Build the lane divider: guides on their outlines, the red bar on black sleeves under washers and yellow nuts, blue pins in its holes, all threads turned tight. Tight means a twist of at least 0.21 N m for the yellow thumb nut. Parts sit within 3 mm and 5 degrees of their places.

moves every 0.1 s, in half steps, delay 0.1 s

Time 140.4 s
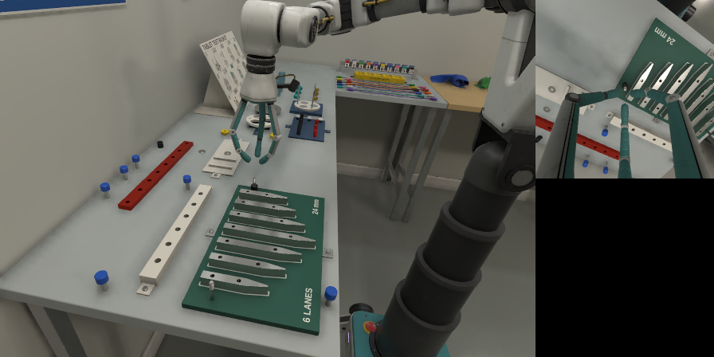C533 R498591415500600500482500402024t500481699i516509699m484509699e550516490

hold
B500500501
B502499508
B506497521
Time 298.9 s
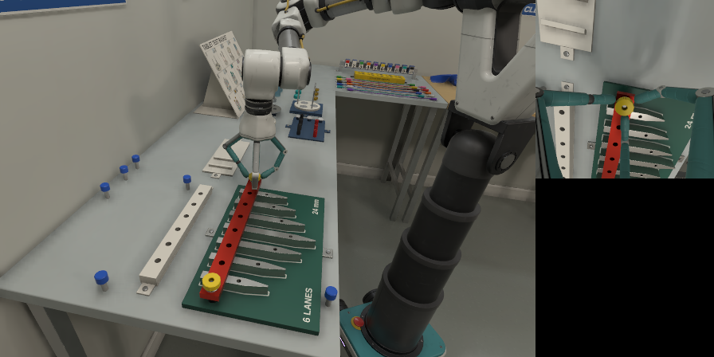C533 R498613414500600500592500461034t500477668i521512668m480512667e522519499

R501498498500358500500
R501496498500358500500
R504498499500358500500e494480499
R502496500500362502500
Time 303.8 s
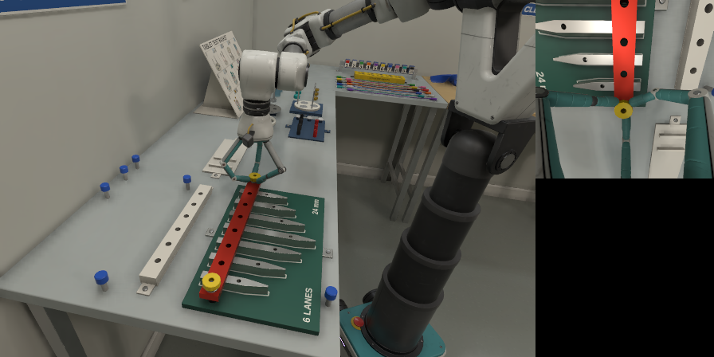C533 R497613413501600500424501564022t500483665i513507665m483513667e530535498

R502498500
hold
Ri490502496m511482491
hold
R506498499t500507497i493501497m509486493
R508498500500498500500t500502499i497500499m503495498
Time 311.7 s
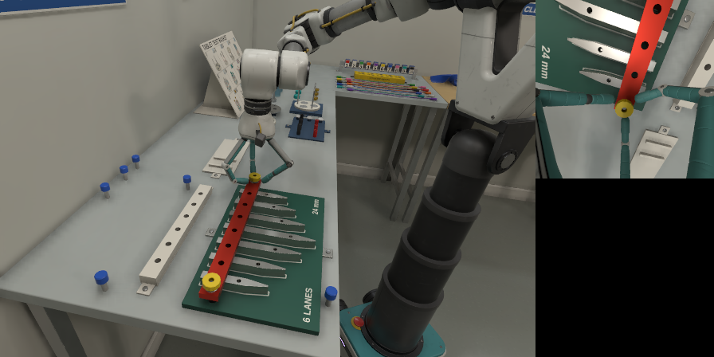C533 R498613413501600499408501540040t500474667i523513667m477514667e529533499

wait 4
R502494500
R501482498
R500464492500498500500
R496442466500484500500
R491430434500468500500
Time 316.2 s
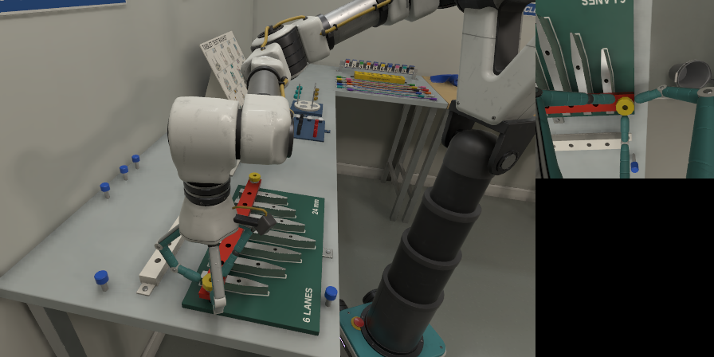C533 R483613333500600500432500427034t500477667i521512667m480512667e508533421

Rt500502500i498499500m501499500
R501498498500502500500t500504501i497498501m503498501
R502498500500504500500t500503499i495498499m505497499
R502498500500506500500t500511493i487493492m513492492
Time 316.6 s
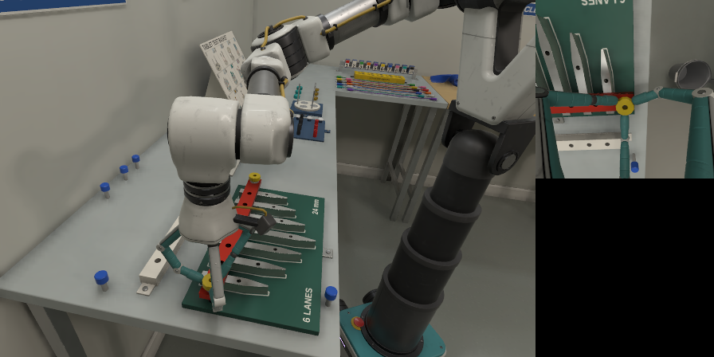C533 R483612333500600500431500427026t500481668i517510668m483510667e508533421

R502500500500510500500t500517488i479488486m521488486
R501498498500516500500i479488486
R501498498500528500500
R501498498500540500500
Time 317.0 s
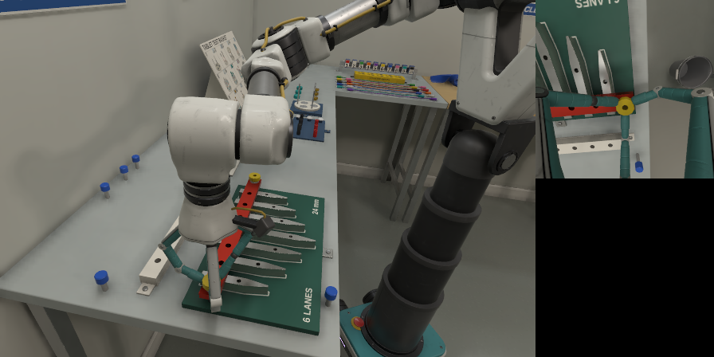C533 R483613333500600500426500432024t500483665i517509666m484510666e509534421

R501496498500546500500i478490487
R503496497502548500500
R503498497502538500500i476493487m517485487
R503498497502530500500
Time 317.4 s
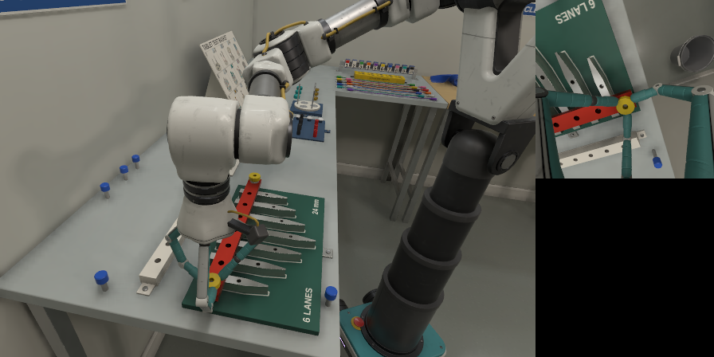C533 R483613333500600500411500454025t500482666i520505666m487513666e510536421

R503498497502522500500i473495486m515482487
R502498500502520500500
R502498500500518500500i474497487m516480487
R500498500500518500500
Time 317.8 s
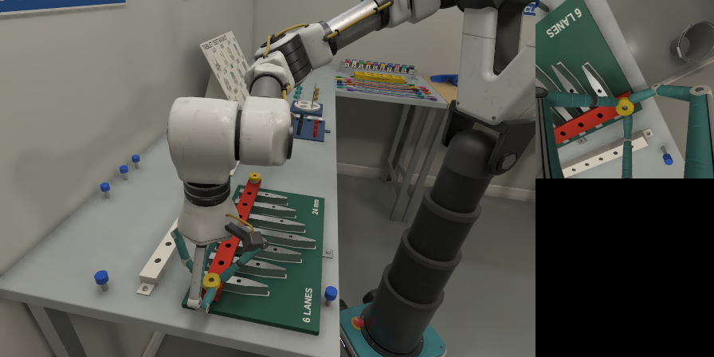C533 R483613333500600500406500466024t500483665i519504666m486514666e510537421

R500498500500518500500i474499486m516478486
R500498500502518500500
R500496500502518500500i473502486m515477486
R502498500500498500500
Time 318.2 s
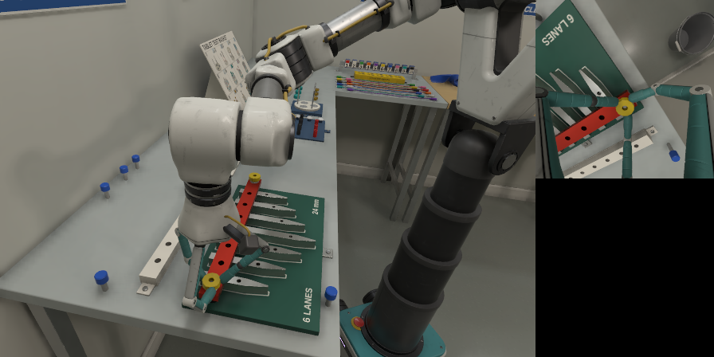C533 R483613333500600500403500475024t500483665i519503666m486514666e511538421

hold
Rt500514492i472504486m515476486
hold
hold
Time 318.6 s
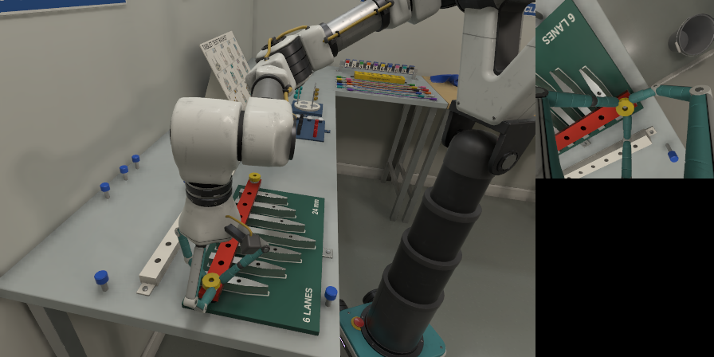C533 R483613333499600500404499472024t500483665i518504666m485514666e511538421

Ri472505487m515476486
R500498500500506500500
hold
R500498500500506500500t500513493i472506486m515475485
R502498500500500500500
hold
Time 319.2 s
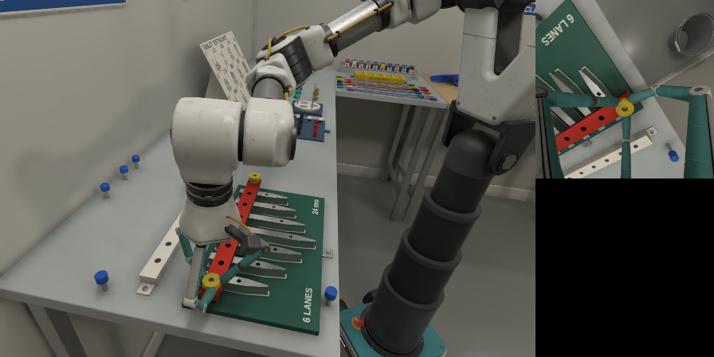C533 R483613333499600500404499473024t500483665i518504666m484513666e511539421

hold
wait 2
Rt500508496i484499493m511485492
Rt500501499i497500499m502497499
Rt500499500i500501500m500500501
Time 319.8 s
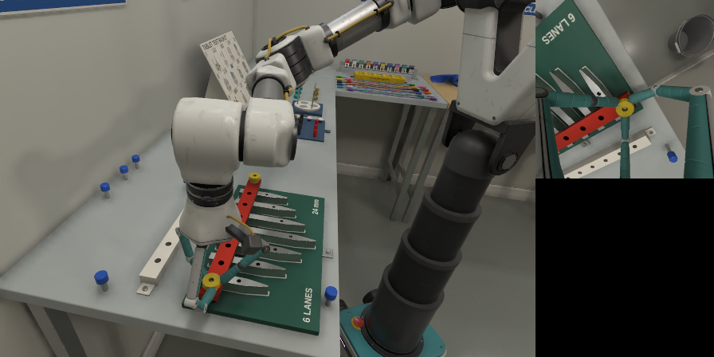C533 R483613333499600500404499471024t500483665i518504666m482511666e511538421

Rt500499500i501501500m499501500
Rt500499500i501502500m498501500
R501498498500500500500t500498500i502502500m497501500
Rt500497500i502502500
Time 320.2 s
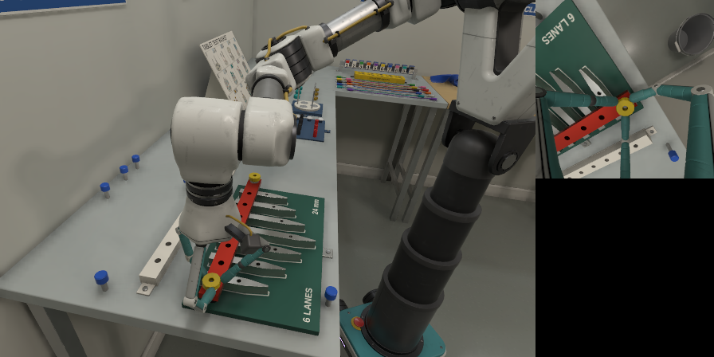C533 R483613333499600500404499472027t500481665i520504666m482512667e511538421

Rm499500500
Ri501502500
R504498499t500499501i500504500
Rt500498502i500504501
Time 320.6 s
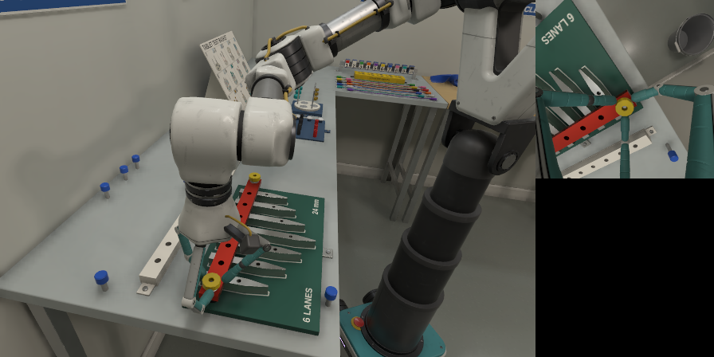C533 R483613333499600500404499472033t500478665i521507666m479512667e511538421

Ri500504501
hold
Rt500499501m499500501
R504488499
R504470499
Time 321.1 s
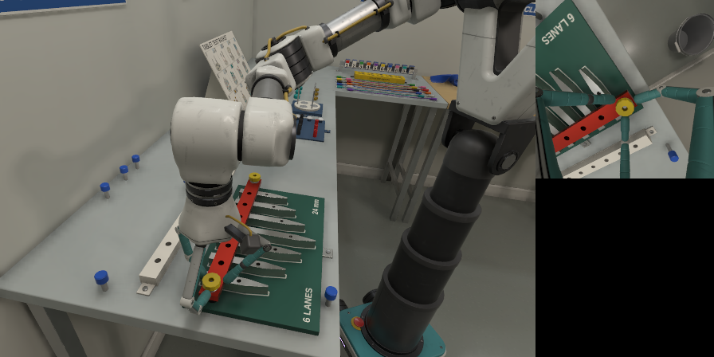C533 R483613333499600500404499472035t500476667i521512667m479512667e511538421

R501450498
R501438498
R502442500
R502462500
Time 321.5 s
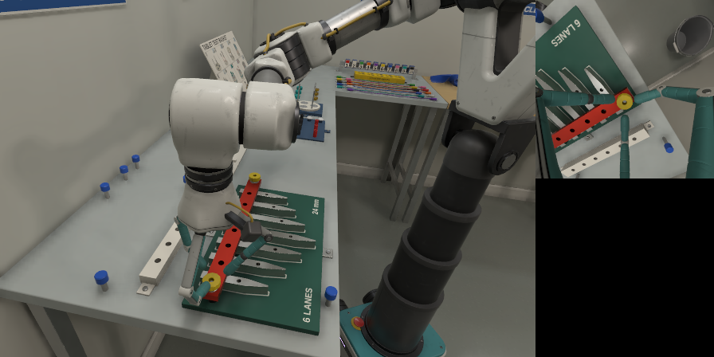C533 R483606333499600499404499472036t500476668i521512667m479512668e510536421

hold
hold
hold
hold
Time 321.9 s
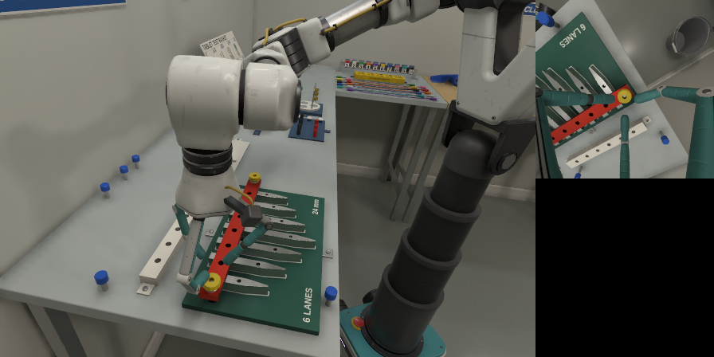C533 R483601333499600499404499472036t500476668i521512667m479512668e509535421

B507502500
B521506499
B534510499
B540512499
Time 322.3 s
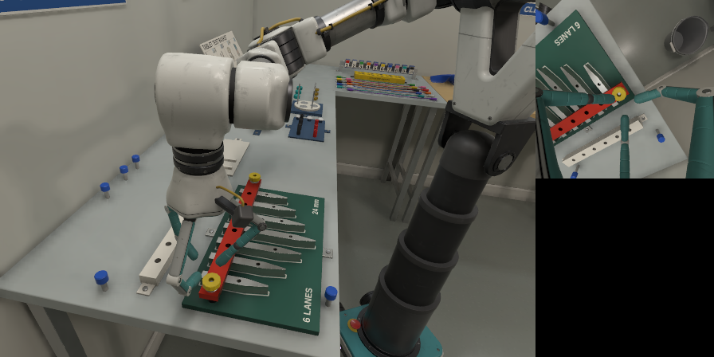C533 R478601330499600499404498472036t500476668i521512667m479512668e505535419

B538511499
B527508499
hold
hold
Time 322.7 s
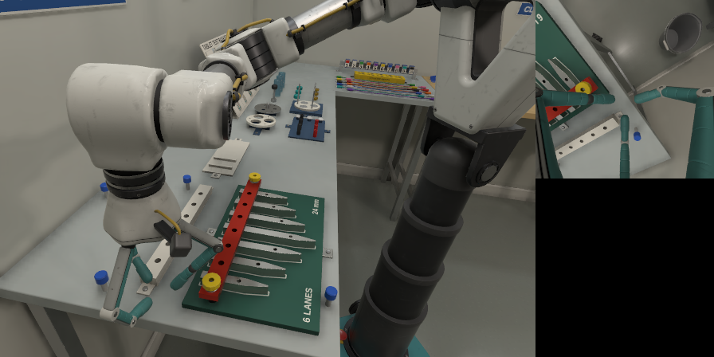C533 R465602320499600500404499473036t500476668i521512667m479512668e492535410

hold
R501498504
hold
hold
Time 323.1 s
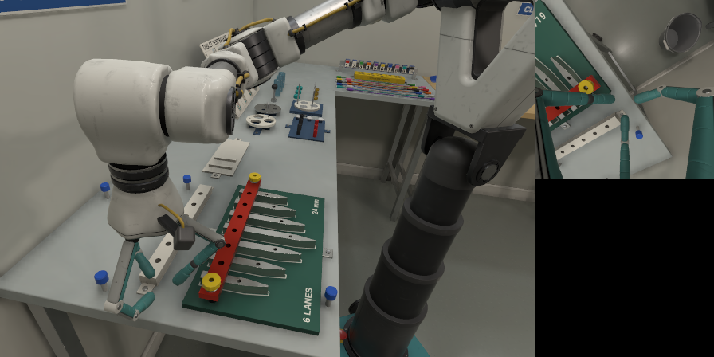C533 R466602323499600499404499473036t500476668i521512667m479512668e492535411

hold
hold
hold
hold
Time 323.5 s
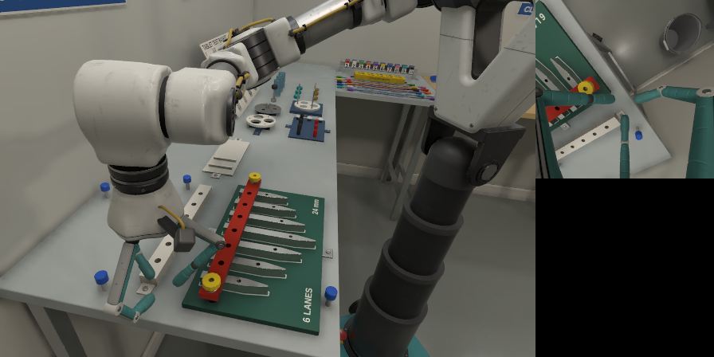C533 R466602322499600500404499473036t500476668i521512667m479512668e492535410

R504496499t500501500m501499500
R513484501500498500500t500502499i498500500m502499499
R526470504500496500500t500506497i493497497m507496496
R562464510500488500500t500502499i499499499m502499499
R598468516500478500500t500505498i495497498m506497498
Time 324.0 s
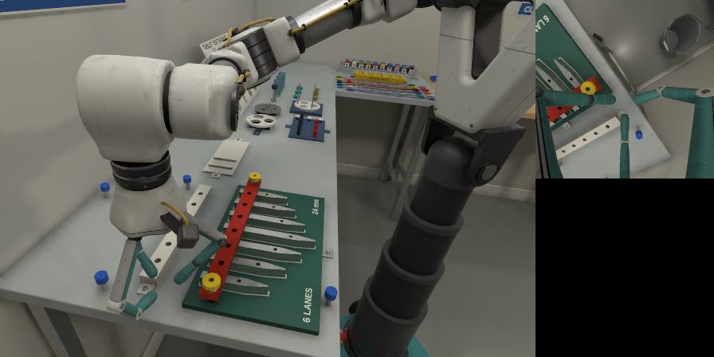C533 R468600322499600499404499472030t500478666i519511667m481511666e492534411

R628478519502472500500t500498502i502501502m498501502e503516532
R639488523502468500500e493496532
R643496524502468500500e494494526
R645498523501468498500e490484519
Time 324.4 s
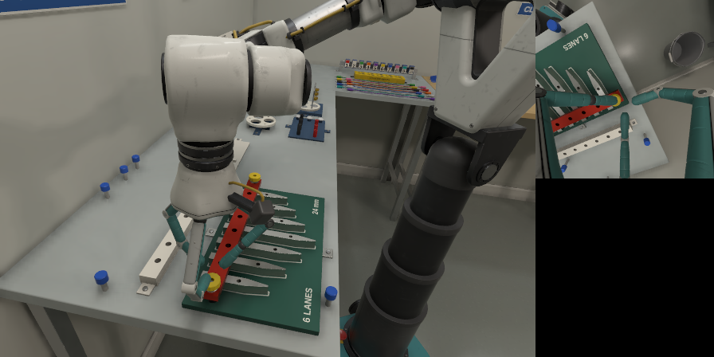C533 R487595326499600499409498458028t500479667i518510667m483510667e492536417

R648500525501468498500e492484508
R645500523501468498500e496492499
R641514524501468498500
R633532522501468498500
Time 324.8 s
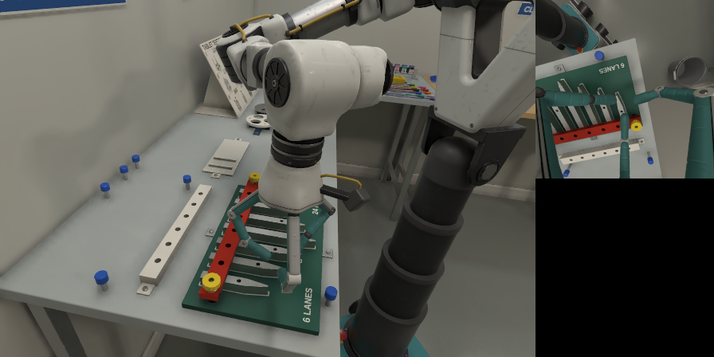C533 R512595330498600499420498441030t500478668i519511667m482511667e491534419

R603554517501474498500
R568568509501482498500
R536566504
R516550500
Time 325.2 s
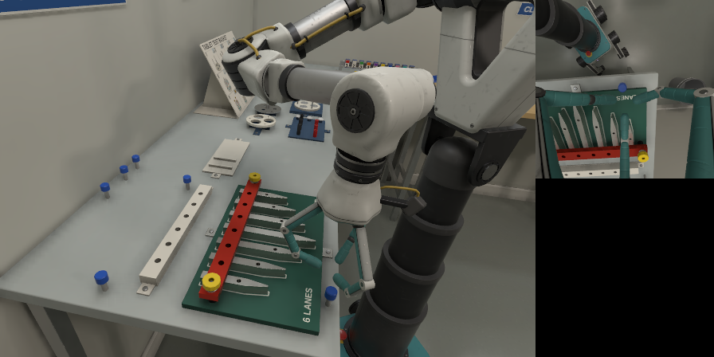C533 R531604334499600500430500428030t500478668i519511667m482511667e494540417

R506528501500498500500
hold
hold
hold
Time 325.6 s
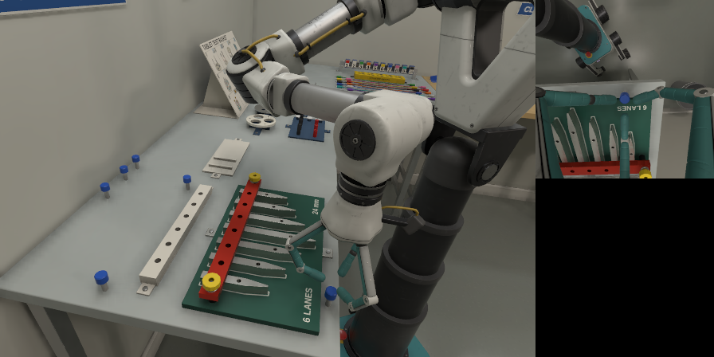C533 R533610334500600500432500427030t500478668i519511667m482511667e496543417

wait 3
R501506498
R501518498
R503530497
R504536499
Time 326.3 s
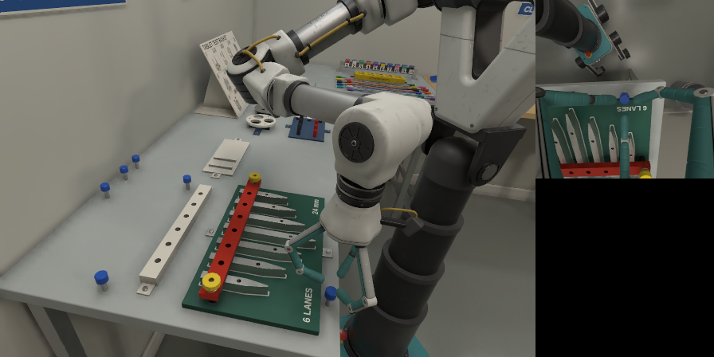C533 R533612334500600500432500427030t500478668i519511667m482511667e496544418

R502530500
R502522500
hold
hold
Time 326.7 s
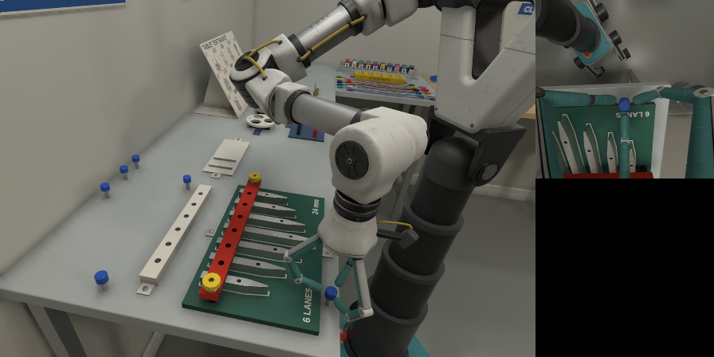C533 R533617334500600500432500427030t500478668i519511667m482511667e498546418

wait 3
Rt500503500i498499500m502499500
Rt500505500i496498500m504498500
Rt500505500i496498500
Rt500505500i496498500m504498500
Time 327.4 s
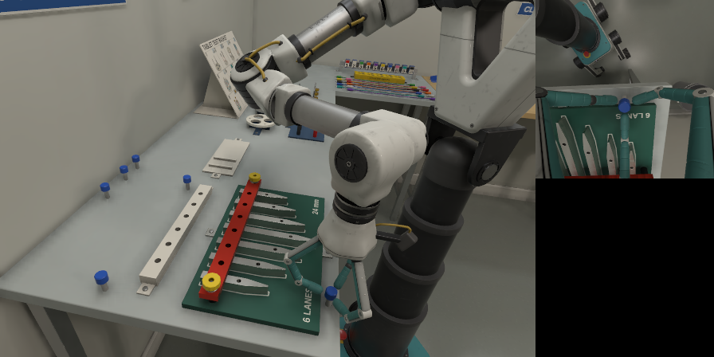C533 R533618334500600500432500427025t500481668i517510667m483510667e498546418

Rt500505500i496498500m504498500
Rt500501500i499499500m500499500
Rt500502498i497498498m503498498
Rt500504496i494496496m506496496
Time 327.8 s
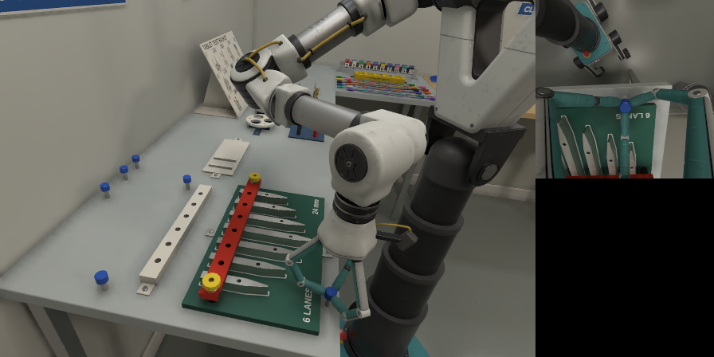C533 R533618334500600500432500427017t500486668i513508668m487508667e498546418

Rt500506496i493496496m507496496
hold
hold
R502484500
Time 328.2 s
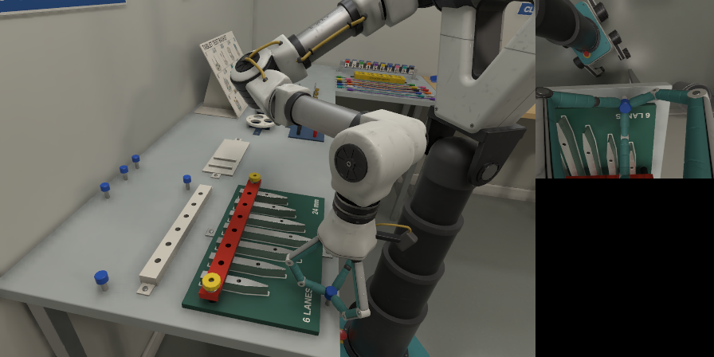C533 R533618334500600500432500427015t500487666i512507666m487507666e498546418

R496466501e486480501
R479438505500498500500e475462508
R457422510500494500500
R426428517500490500500
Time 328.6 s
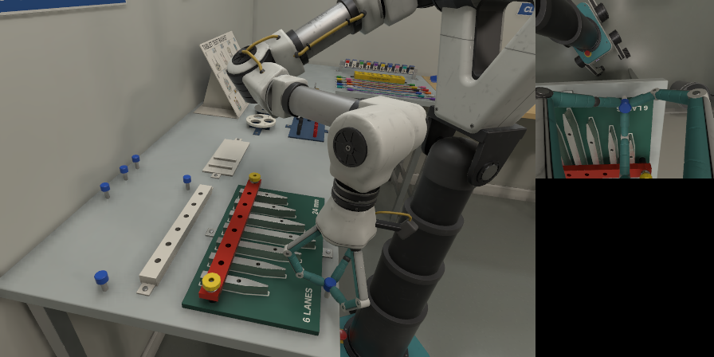C533 R530611335500600500432500426015t500487666i512507666m487507666e496543418

R399446526500486500500
R382470532502484500500
R374486534502482500500
R374496532500482500500
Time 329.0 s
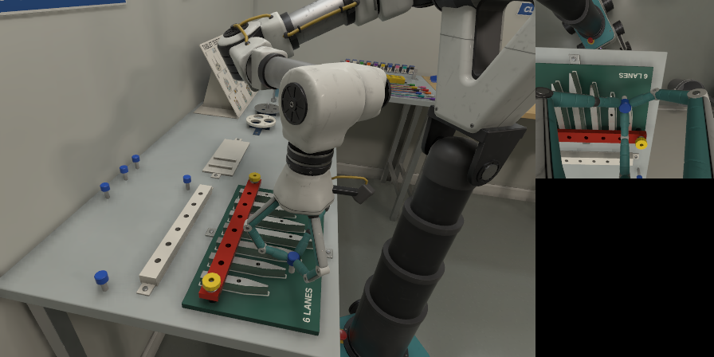C533 R513603339500600500439500421015t500487666i512507666m487507666e490534426

R378498531500482502500
R394504529500484502500
R413510522500488502500e493478530
R440516514
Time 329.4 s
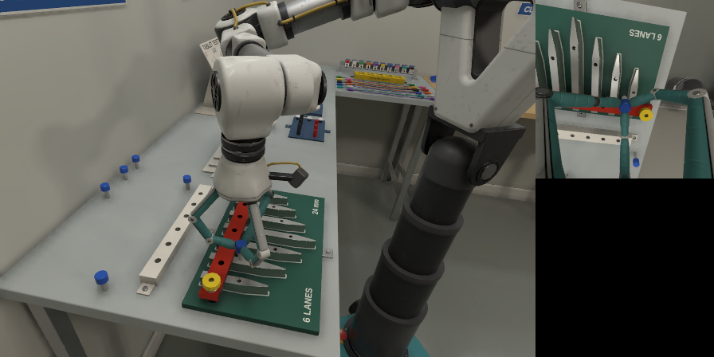C533 R492603345500600500447500415015t500487666i512507666m487507666e488528435

R465520508500496502500
R486514503t500504498
hold
hold
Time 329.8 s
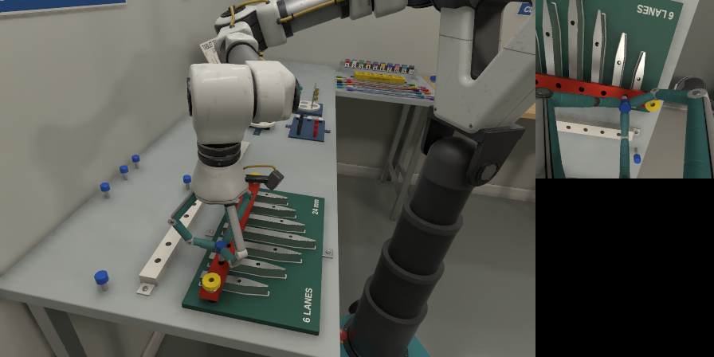C533 R485606346500600500450500414015t500486666i512507666m487507666e487527437

hold
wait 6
R504500499
hold
hold
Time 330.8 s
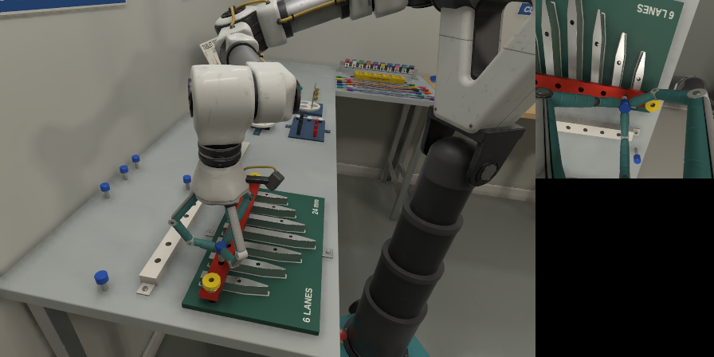C533 R485606346499600500450500414015t500486666i512507666m487507666e487527437

hold
R501498498498500499500t500503499i495496497m506497497
R501502498496500499500t500502500i496497498m505498498
R501506498494500499500i497497498m504498498
R502508500494500499500i497498498
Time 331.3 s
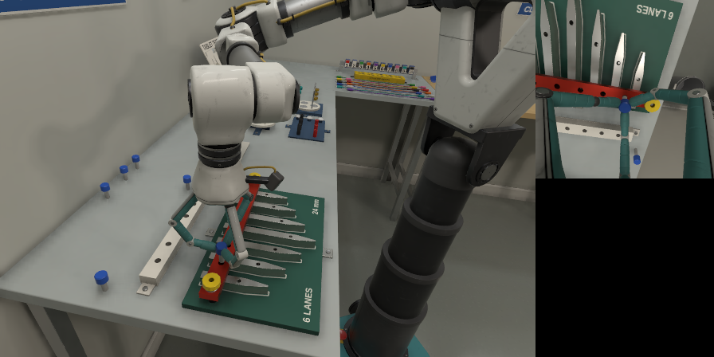C533 R485607346500600499450499414015t500486667i513507666m488507666e488527438

R502510500m503499499
R502510500t500502499i497499499
R502512500m502499499
R501512498
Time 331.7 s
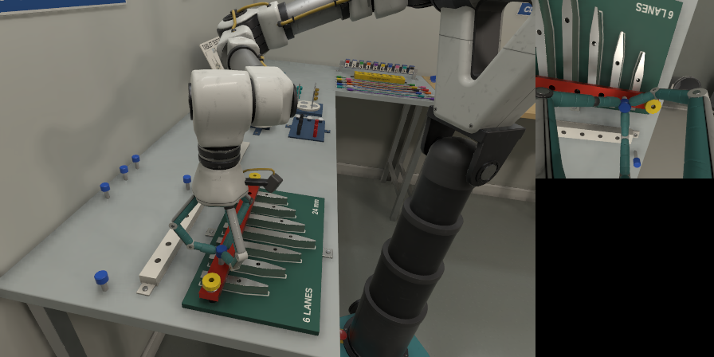C533 R485609346500600496450497414016t500486667i513507666m488507666e488529440

R501512498
R503512497
R504512499
R504510499
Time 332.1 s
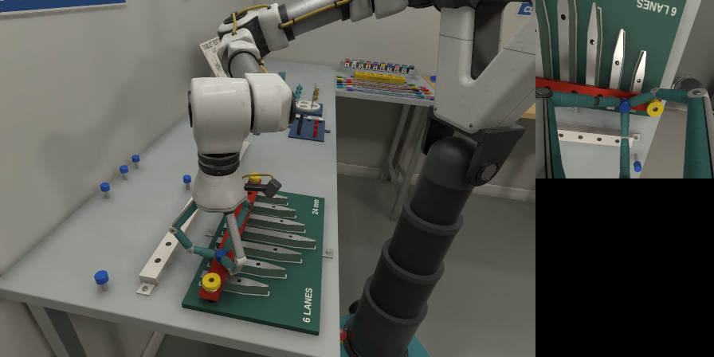C533 R485611346501600496450497414016t500486667i513507667m487508666e489530439

R502510500
hold
R501502498
hold
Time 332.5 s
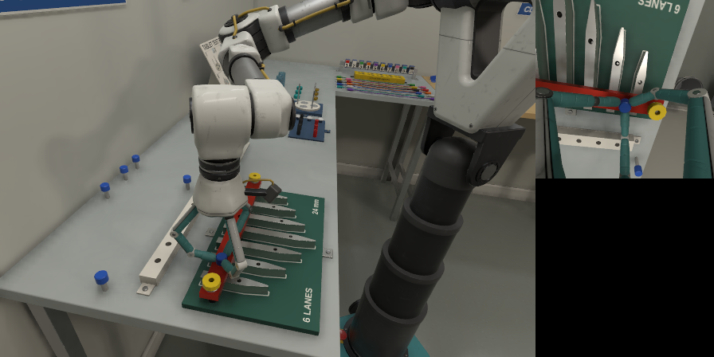C533 R485613346501600496450497414016t500486667i513507667m487508666e489531440

hold
hold
Rt500501499i499499499m501499499
Rt500500501i499500500m501500500
Rt500499500i501501500m499501500
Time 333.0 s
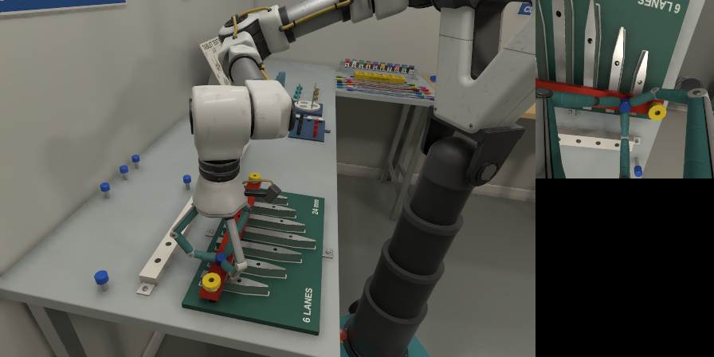C533 R485613346500600496450497414016t500485667i513507667m487508666e489531439

Rt500498500i502501500m498501500
Rt500498500i502501500m498501500
Rt500497500i503501500m498501500
Rt500495500i503502500m497502500
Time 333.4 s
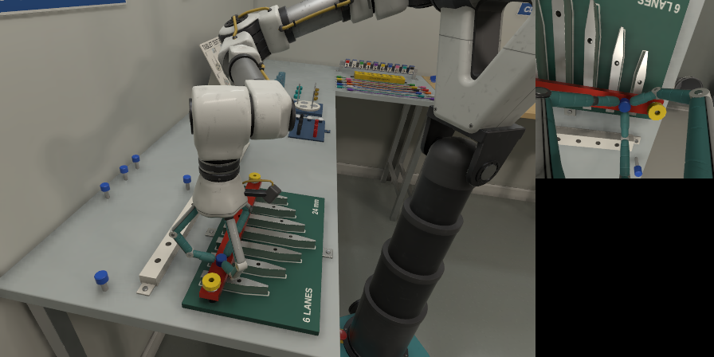C533 R485613346500600496450497414021t500483667i515508667m485509667e489531439

Rt500496500i503502500
Rm498501500
Rm499501501
hold
hold
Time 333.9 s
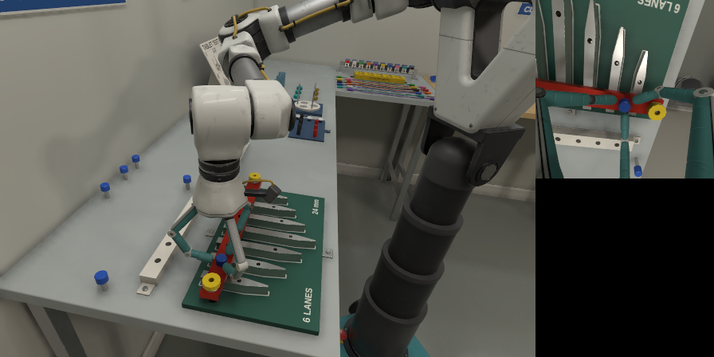C533 R485613346500600496450497414029t500479668i519510667m482511667e489531439

R502490500
R502480500
R502468500
R504460499
R504464499
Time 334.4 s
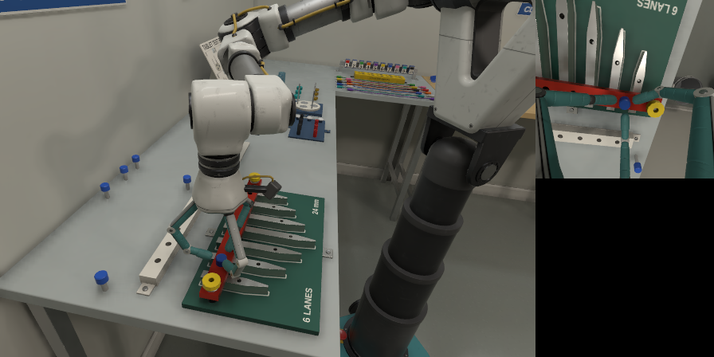C533 R485611346500600496450497414030t500479668i519510667m482511668e489530440

hold
hold
R501496498
hold
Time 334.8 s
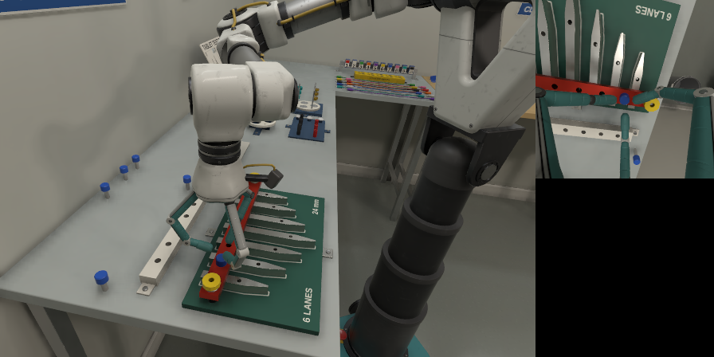C533 R485606346500600496450497414030t500479668i519510667m482511668e488528440

hold
R487490497
R468484493
R431482485502502501500e489476480
R399488481502504501500e486472466
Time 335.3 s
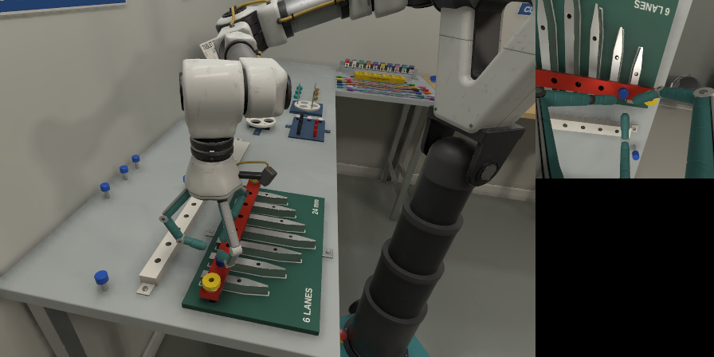C533 R481605345500600496450497414030t500479668i519510667m482511668e488527439

R373492476504506501500
R363496477
R361498475502506501500
R363500477502506501500
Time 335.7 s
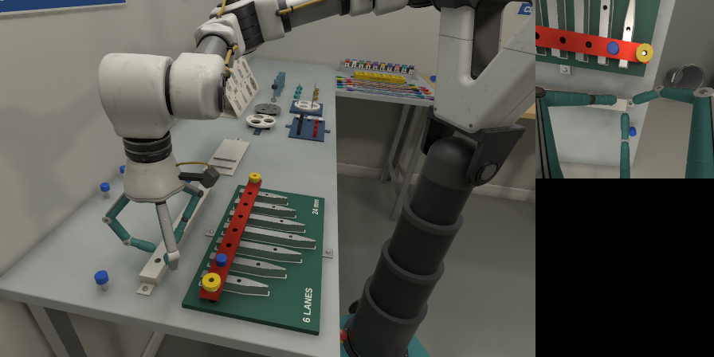C533 R459604342501600499447499415030t500479668i519510667m482511668e485523431

R380510479
R402522484502504501500
R436528488
R466528494
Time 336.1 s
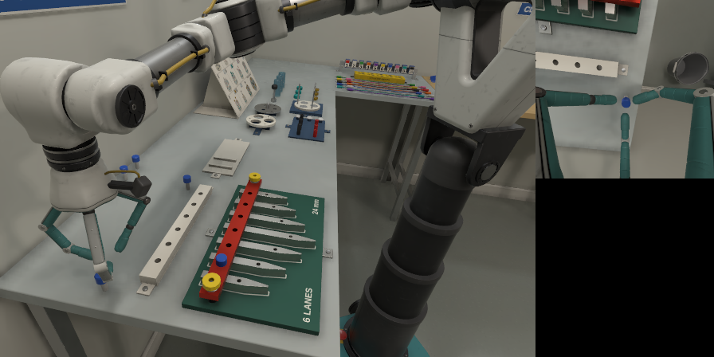C533 R438607338501600500445501417030t500479668i519510667m482511668e486521417

R489520498
hold
hold
R502498500
